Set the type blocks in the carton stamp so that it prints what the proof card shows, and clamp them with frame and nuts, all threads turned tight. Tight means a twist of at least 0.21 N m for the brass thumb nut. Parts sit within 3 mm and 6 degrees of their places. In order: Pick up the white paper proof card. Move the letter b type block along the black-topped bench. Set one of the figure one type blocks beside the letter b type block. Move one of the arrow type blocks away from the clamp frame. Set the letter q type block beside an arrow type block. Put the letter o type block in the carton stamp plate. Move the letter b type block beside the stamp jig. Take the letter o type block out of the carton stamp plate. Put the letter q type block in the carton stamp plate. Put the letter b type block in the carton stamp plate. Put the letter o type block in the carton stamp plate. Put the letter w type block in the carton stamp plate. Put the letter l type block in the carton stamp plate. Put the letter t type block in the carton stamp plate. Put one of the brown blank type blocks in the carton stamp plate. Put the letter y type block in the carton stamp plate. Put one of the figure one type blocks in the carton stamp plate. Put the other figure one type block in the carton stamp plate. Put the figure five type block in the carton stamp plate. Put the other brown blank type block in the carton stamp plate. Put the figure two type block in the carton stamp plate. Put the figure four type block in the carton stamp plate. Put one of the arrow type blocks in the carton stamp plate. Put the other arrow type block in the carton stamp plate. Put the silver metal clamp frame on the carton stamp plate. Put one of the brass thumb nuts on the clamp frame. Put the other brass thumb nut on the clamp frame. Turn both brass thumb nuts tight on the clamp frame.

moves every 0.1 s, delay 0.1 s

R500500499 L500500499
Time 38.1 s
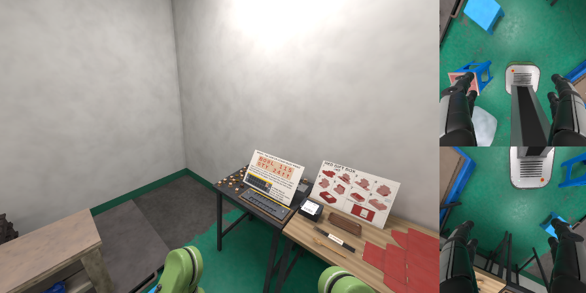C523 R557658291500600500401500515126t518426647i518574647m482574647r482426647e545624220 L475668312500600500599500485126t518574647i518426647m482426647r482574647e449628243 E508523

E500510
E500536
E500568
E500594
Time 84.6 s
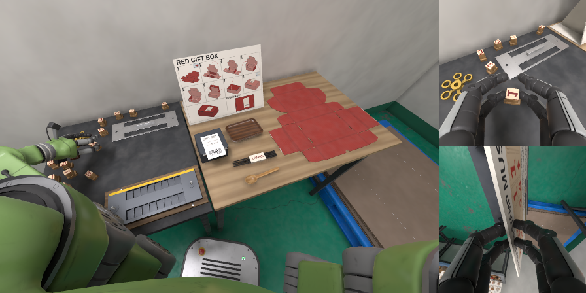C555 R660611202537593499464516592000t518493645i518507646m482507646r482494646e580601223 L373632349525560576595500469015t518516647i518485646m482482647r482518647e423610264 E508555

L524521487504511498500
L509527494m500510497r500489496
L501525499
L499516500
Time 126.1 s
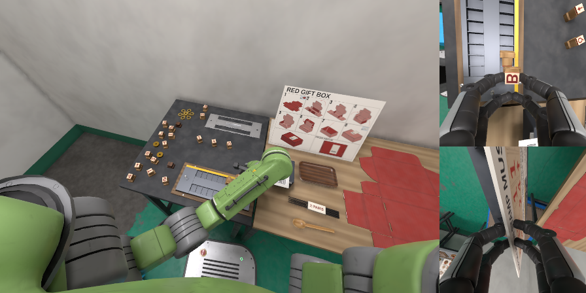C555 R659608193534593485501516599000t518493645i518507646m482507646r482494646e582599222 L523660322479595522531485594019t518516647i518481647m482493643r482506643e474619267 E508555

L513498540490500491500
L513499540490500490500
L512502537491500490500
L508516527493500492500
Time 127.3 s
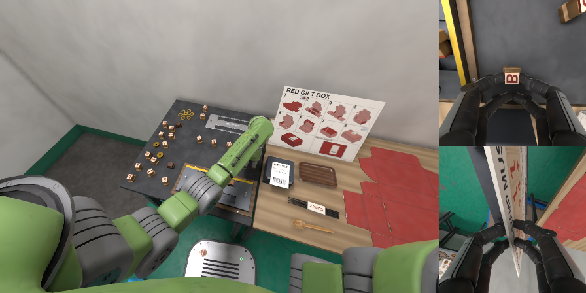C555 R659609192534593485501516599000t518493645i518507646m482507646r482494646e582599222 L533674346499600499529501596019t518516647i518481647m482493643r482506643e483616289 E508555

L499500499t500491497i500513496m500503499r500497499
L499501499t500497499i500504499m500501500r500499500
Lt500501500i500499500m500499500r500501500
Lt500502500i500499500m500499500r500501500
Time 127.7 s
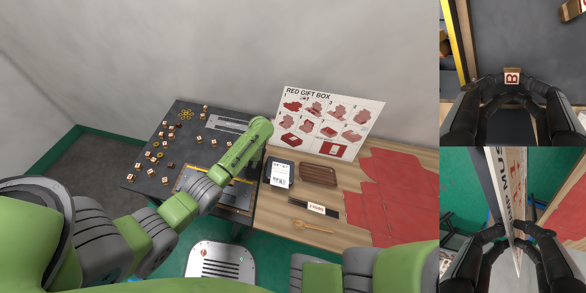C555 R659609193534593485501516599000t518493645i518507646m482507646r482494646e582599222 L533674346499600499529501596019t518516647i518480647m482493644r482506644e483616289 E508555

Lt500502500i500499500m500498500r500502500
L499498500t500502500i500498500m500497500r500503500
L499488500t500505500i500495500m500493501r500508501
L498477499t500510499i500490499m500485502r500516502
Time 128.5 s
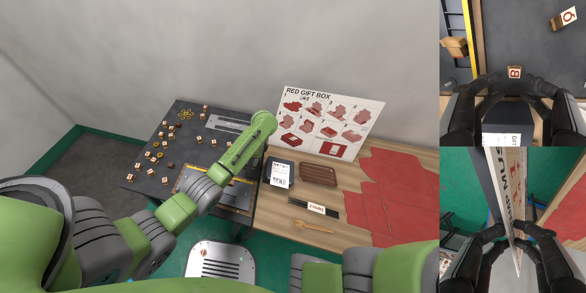C555 R659609192534593485501516599000t518493645i518507646m482507646r482494646e582599222 L531663344492600503530499595043t518529646i518470647m482474646r482526646e483612286 E508555

L482497482505503515500r500502500
L482497482505503515500i500501500
L482498482505503515500m500499500
L481498482505502515500
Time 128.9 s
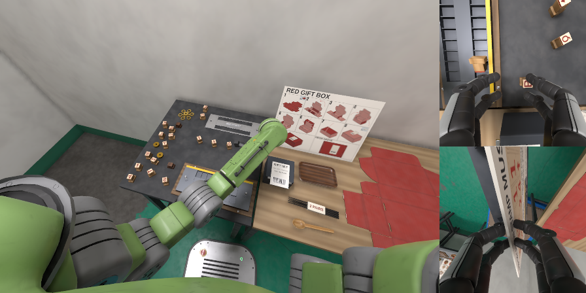C555 R659609193534593485501516599000t519493645i518507646m482507646r482494646e582599222 L524661338474596511534499594043t518529646i518470647m482472646r482528646e482613280 E508555

L481498482505502515500
L482498482505502515500
L486500484505502516500
L492502486505501516500
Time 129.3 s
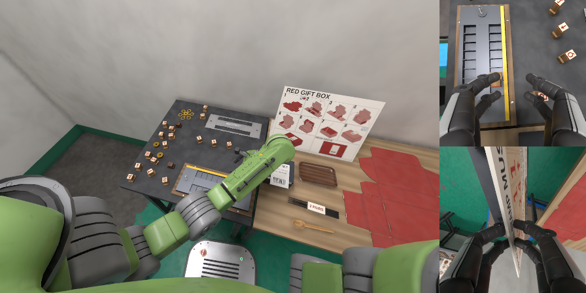C555 R659609193534593485501516599000t519493645i518507646m482507646r482494646e582599222 L515660330452585521538499593042t518529646i518471647m482471646r482529646e481613272 E508555

L497504488505500515500
L499506490505500514500
L500506490505500514500
L500506490505500513500
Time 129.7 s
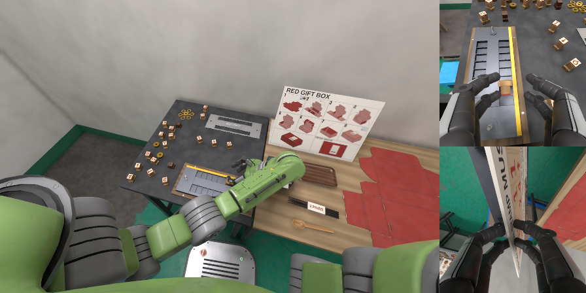C555 R659609193534593485501516599000t519493645i518507646m482507646r482494646e582599222 L513662325435570527539500592042t518529646i518471647m482471646r482529646e487611271 E508555

L500504492504500510500
L499502494503500507500
hold
L498501498500500501500
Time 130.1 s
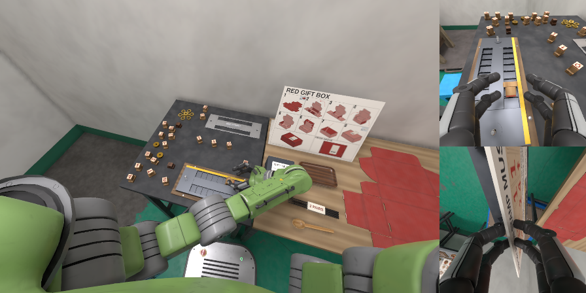C555 R659609193534593485501516599000t519493645i518507646m482507646r482494646e582599222 L513663322426559531539500592042t518529646i518471647m482471646r482529646e491609270 E508555

hold
hold
L499499500
hold
hold
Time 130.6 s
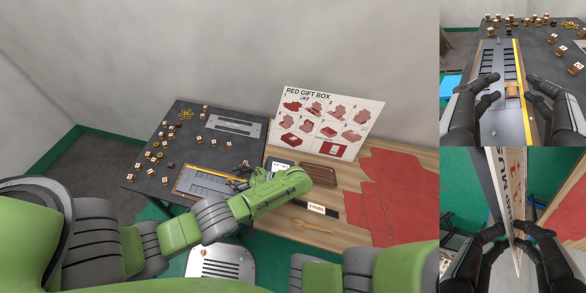C555 R659609193534593485501516599000t519493645i518507646m482507646r482494646e582599222 L513663322425559531539500592042t518529646i518471647m482471646r482529646e492609270 E508555

L496504500t500498500i500503500m500502500r500498500
L494510501
L492514502t500494499i500509498m500509498r500491498
L492515502t500497500i500502500m500503500r500497500
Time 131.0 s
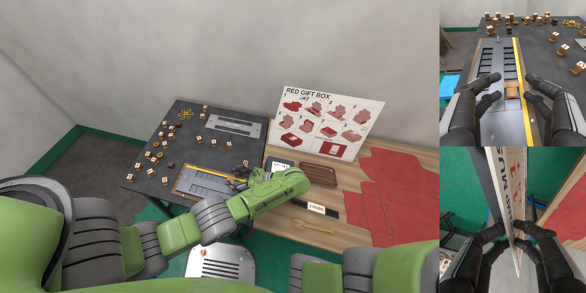C555 R659609193534593485501516599000t519493645i518507646m482507646r482494646e582599222 L511667323425559531538500592037t518527646i518474646m482474646r482526646e490612271 E508555

L493512501t500495499i500507498m500507499r500493499
L495509501t500500501i500498501m500498501r500502501
hold
L498502499
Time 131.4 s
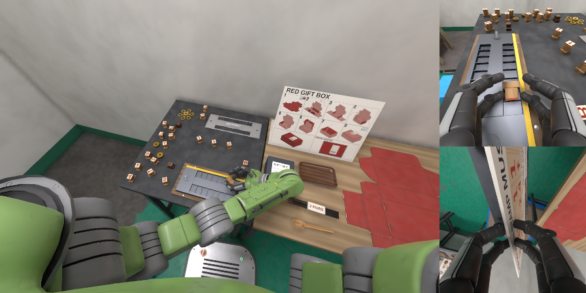C555 R659609193534593485501516599000t519493645i518507646m482507646r482494646e582599222 L510670324425559531539500592032t518524647i518476646m482478646r482522645e490615271 E508555

Lm500497501r500504501
Lm500496502r500505502
Lt500497500i500503500m500500502r500501502
Lt500494500i500505500m500503501r500498501
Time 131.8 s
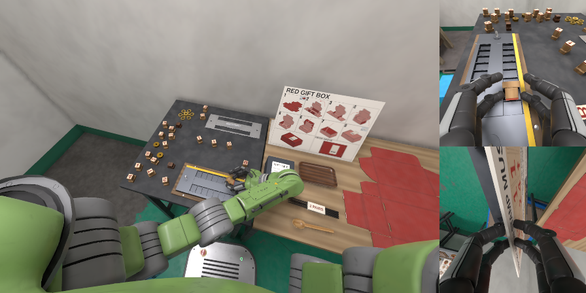C555 R659609193534593485501516599000t519493645i518507646m482507646r482494646e582599222 L510670324425559531539500592033t518524647i518475647m482478646r482522646e489615271 E508555

Li500505500m500504501r500496501
Lt500494500i500505500m500505500r500495500
Lt500495500i500505500m500505500r500495500
Li500505500m500506500r500494500
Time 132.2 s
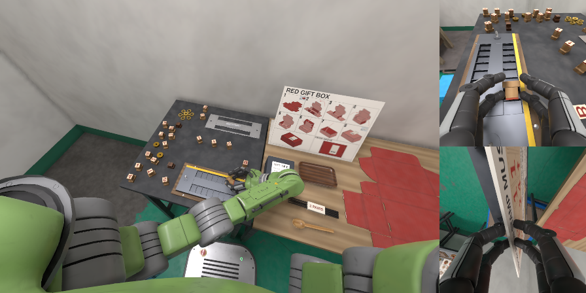C555 R659609193534593485501516599000t519493645i518507646m482507646r482494646e582599222 L510670324425559531539500592019t518517647i518481647m482479647r482520647e489615271 E508555

Lt500497499i500504499m500506499r500495499
Lt500493497i500510496m500513496r500488496
L497503500t501500500i500501500m500505499r500496499
L497500500t500502501m500506499
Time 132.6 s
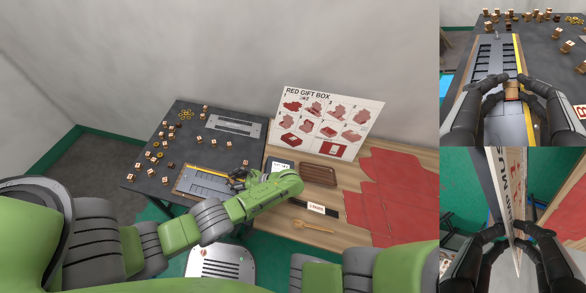C555 R659609193534593485501516599000t519493645i518507646m482507646r482494646e582599222 L510670324425559531539500592006t518511645i518489645m482481647r482517646e489615271 E508555

L498496500500500499500m500506499r500497500
L498490502499500496500m500507499r500495499
L498487503498500492500m500507499
L497489503496500489500m500508499r500493499
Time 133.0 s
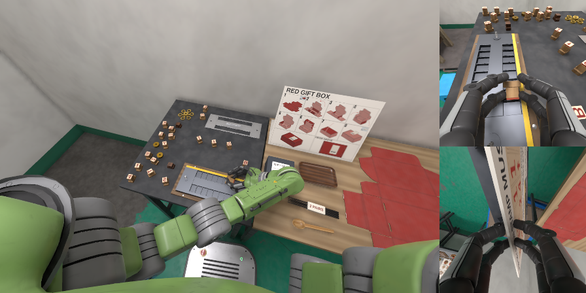C555 R659608193534593485501516599000t519493645i518507646m482507646r482494646e582599222 L510667324429564530539500592014t518515647i518485646m482482648r482519647e486614270 E508555

L497492503494500487500m500508498r500493498
L496493505494500486500r500492498
L497494506494500485500m500509497r500491497
L497497508494499485500
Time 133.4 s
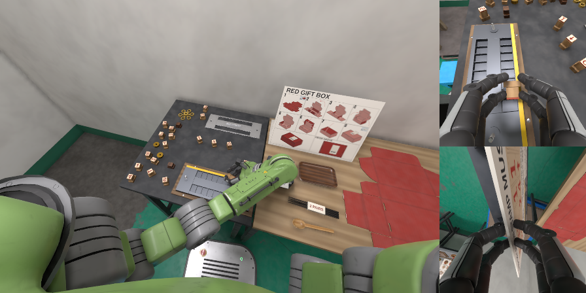C555 R659608193534593485501516599000t519493645i518507646m482507646r482494646e582599222 L509665326442578524539500592014t518515647i518485646m482482648r482519648e481615270 E508555

L496499511494499486500m500510496r500490497
L496499512494500485500r500489497
L496499512494500485500r500489496
L495500511495500485500m500511496r500488496
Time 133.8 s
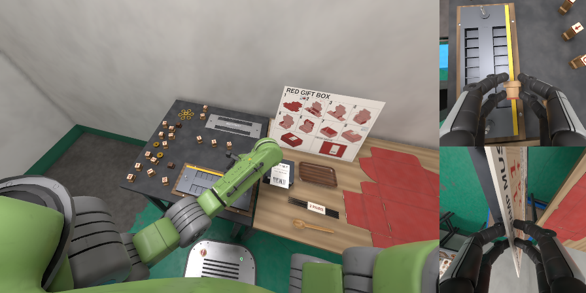C555 R659609193534593485501516599000t519493645i518507646m482507646r482494646e582599222 L509665331464592515538501592014t518515647i518485646m482483648r482518648e473617272 E508555

L496500511495500485500
L496500512494500485500m500512495r500487496
L496501512494500485500r500487495
L495501512494500485500r500486495
